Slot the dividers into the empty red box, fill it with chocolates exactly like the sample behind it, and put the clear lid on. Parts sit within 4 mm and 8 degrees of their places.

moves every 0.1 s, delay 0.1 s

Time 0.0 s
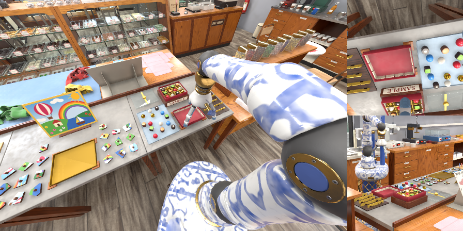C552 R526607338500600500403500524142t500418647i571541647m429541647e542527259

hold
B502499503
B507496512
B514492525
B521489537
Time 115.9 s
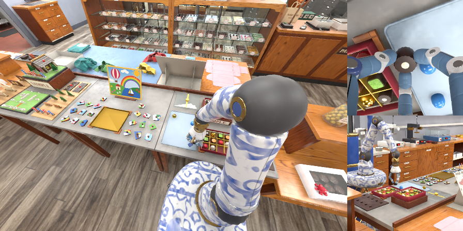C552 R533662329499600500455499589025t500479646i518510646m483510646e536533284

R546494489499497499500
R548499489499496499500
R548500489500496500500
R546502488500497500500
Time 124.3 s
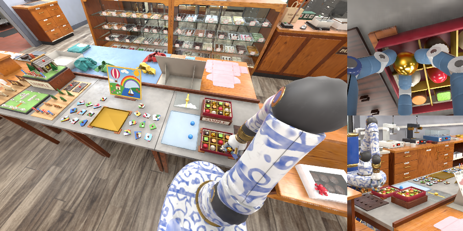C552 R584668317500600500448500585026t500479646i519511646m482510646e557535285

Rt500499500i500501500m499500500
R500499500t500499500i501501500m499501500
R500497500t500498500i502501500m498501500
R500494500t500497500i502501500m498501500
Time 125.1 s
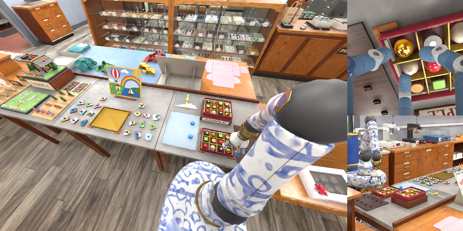C552 R583660318500600500448500585043t500471646i526515646m475514646e554532280

R472472522500499500500
R464484529
R460491532
R459493532500499501500
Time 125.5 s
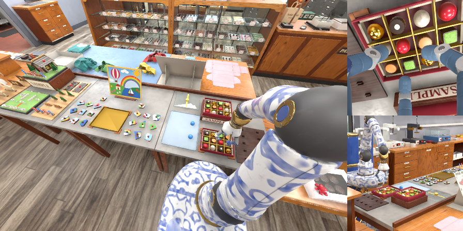C552 R570649329500600500447500585047t500468646i527516646m473516647e548530273

R462495530
R466496527500499501500
R471496523
R477497518
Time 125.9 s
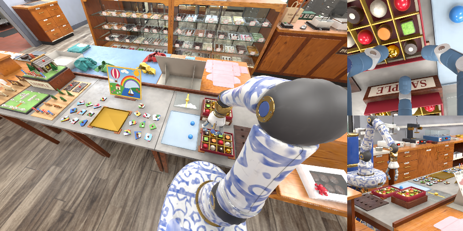C552 R554647341500600499446501584047t500468646i527516646m473516647e545531279

R488498510
R496499503
R500500499
hold
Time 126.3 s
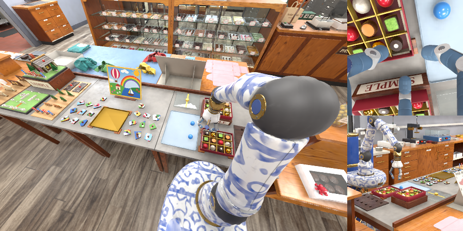C552 R549646345500600500446500584047t500468646i527516646m473516647e543532282

hold
hold
R504509498500501500500t500505500i496498500m505497500
R509517496500504500500t500511500i491495500m510495500e498503509
R518517491500513500500t500512500i490494500m510494500
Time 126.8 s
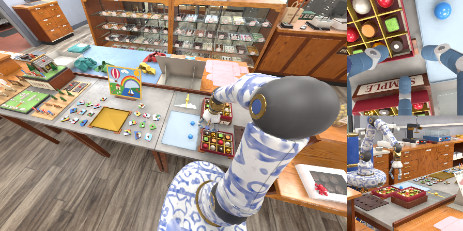C552 R550648345499600500446500584046t500469646i527515646m473515647e544532282

R524513487500523500500t500501500i498499500m502499500
R526509486500528500500t500504499i494496498m506496498
R524507487500529499500t500503500i497498500m503498500
R522506488500529499500t500503499i497498499m504498499
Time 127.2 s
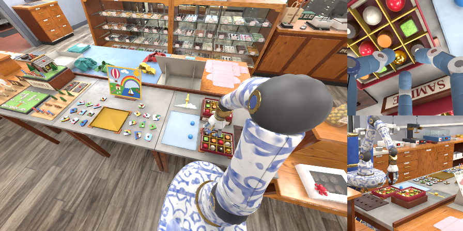C552 R559654340499600500474500597028t500477646i519511646m481511646e544533284

R522507488500529500500t500505499i495497498m506497498
R524509488500529500500t500499500i501500500m500501500
R524511487500527500500t500502499i497499499m503498499
R518517490500520500500t500499501i501501502m497501502
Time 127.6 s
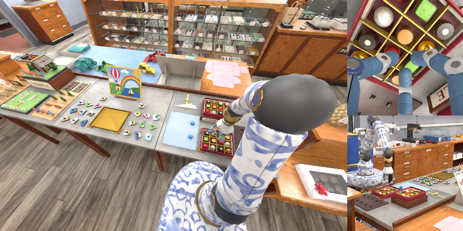C552 R569658334499600500519500598017t500483646i515508645m487508645e547533285

R511522494500513500500t500501500i499500500m501499500
R505521498500506499500t500504499i496498498m505497498
R501516499500502499500t500500501i501500501m498501501
R500509500
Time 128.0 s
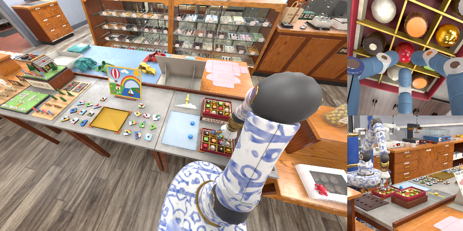C552 R575666331500600500540500592016t500483646i514508645m487507645e549536291

R500503500
Rt500499500
hold
Rt500503500i497499500m503498500
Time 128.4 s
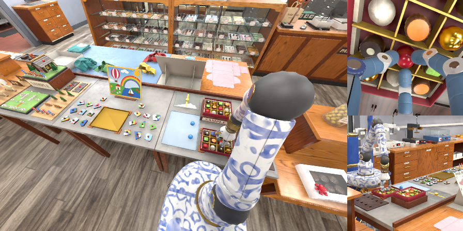C552 R575669331500600500540500592020t500482647i516509647m484509647e550538293

R500501500t500505500i495498500m505497500
Rt500505500
R500501500t500502499i496498498m504498498
R500501500t500503498i495497497m505497497
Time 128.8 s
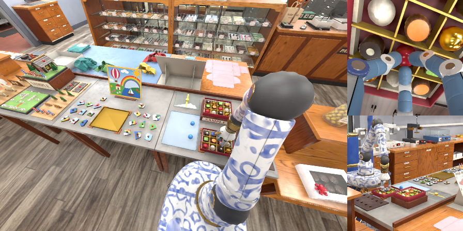C552 R575669331500600500540500592011t500487647i511507647m488507647e550538294

Rt500501500i499499500m501500500
Rt500501500i498499499m503499499
Rt500502499i497498498m504498498
Rt500502499
hold
Rt500499500i499500500m502499499
Rt500496501i503502501m497502501
Rt500494501i505503502m494504502
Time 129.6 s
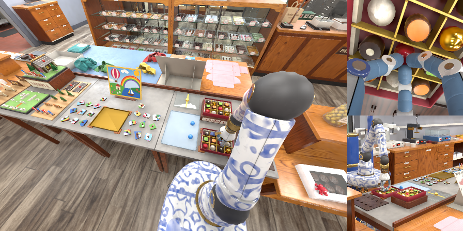C552 R575669331500600500540500592006t500489645i509505645m491505645e550538294

Ri505503502
hold
Ri502501500
hold
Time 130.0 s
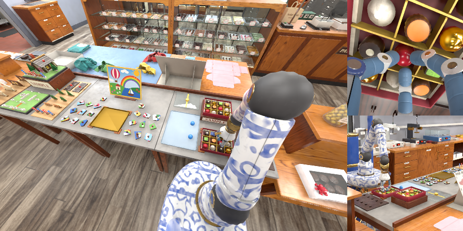C552 R575669331500600500540500592018t500483646i515508647m485509647e550538294

R500499501
R500497500
R500494500
R500490500
R500487500
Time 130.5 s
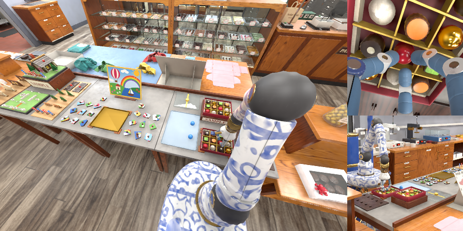C552 R575667331500600500540500592018t500483646i515509646m485509647e550537293

R500491500
R500497500
hold
hold
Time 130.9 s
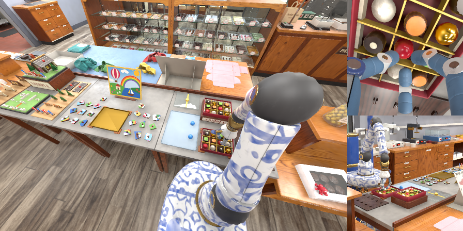C552 R575664331500600500540500592018t500483646i515509646m485509647e549536290

R499489500t500497500i502502500m497501500
R496477501500499500500t500492500i507504500m492504500
R491472504500492500500t500487500i512507500m488507499
R486473508500484500500t500489500m490506500
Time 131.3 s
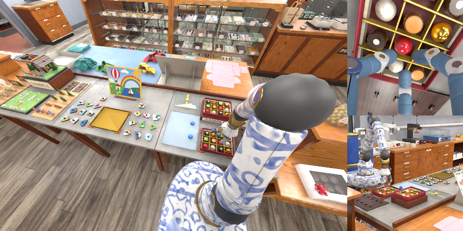C552 R574658332500600500538500593028t500477646i519511646m481511647e548534286

R483480510499480500500t500493500
R482488509499478500500
R482492510500477501500
R482495510500477501500
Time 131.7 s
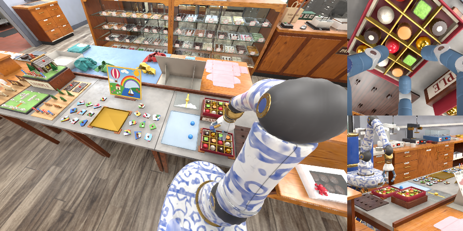C552 R566650336500600500507500600047t500468646i527516646m473515647e545531280

R482496509500477500500
R482496510500477500500
R482496510500477500500
R480497511500477500500
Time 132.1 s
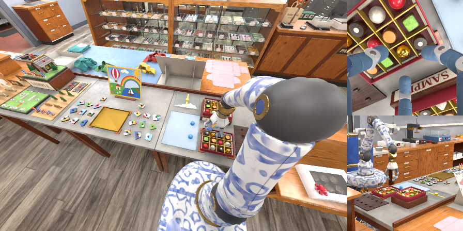C552 R558648340500600500472500596047t500468646i527516646m473516647e544531280

R479496511500479500500
R480496510500483501500
R488497506500491501500
hold
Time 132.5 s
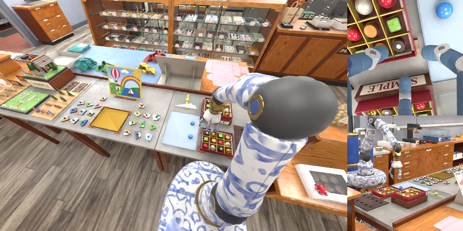C552 R549646345500600499446500584047t500468646i527516646m473516647e543532281

R500500500
R500500500501500500500
hold
hold
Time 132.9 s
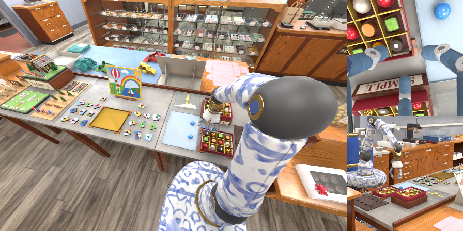C552 R549646345500600500445500584047t500468646i527516646m473516647e543532281

B500501500
B504508500
B511522500
B517535500
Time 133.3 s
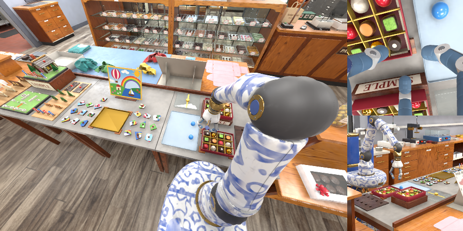C552 R549646345499600500445499584047t500468646i527516646m473516647e543532281

B521542500
B521542500
B517535500
B511522500
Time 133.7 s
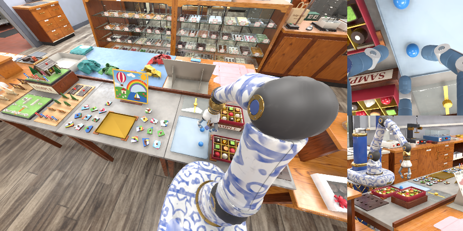C552 R549646345500600500445500584047t500468646i527516646m473516647e544532279

hold
hold
hold
hold
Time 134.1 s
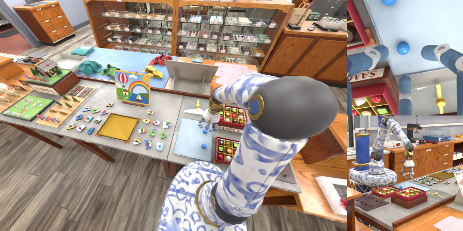C552 R549646345500600500445500584047t500468646i527516646m473516647e542532282

hold
hold
R500510505
R500519512
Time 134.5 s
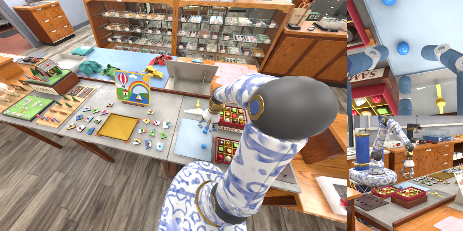C552 R549647345500600500445500584047t500468646i527516646m473516647e542532281

R500518527
R499511540
R499506547
R500502549
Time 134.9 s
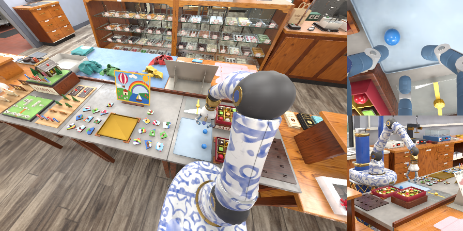C552 R548654358500600499445500584047t500468646i527516646m473516647e542537294

R500500550
R500499550
R500500550
R499500550
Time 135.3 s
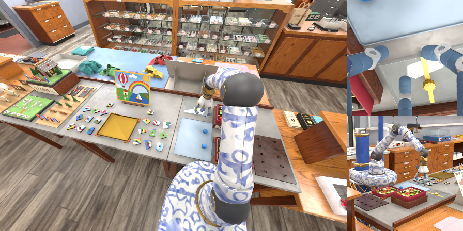C552 R548654380499600499445501584047t500468646i527516646m473516647e542548309

R499502551
R500506549
R500513543
R500518535
